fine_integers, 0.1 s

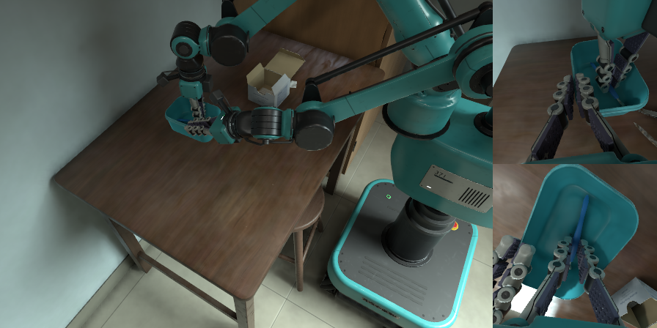R 303 -700 97, 0 -1 -100, -93 -36 0, 10. L 364 -673 133, 2 -87 -50, -99 -7 9, 5. Camera 840 -187 837, -50 -34 -80, -53 85 -3
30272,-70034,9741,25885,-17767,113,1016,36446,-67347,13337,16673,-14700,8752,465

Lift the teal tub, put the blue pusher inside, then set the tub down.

30277,-70009,9456,25886,-17769,102,2029,36431,-67328,13351,16668,-14692,8752,0
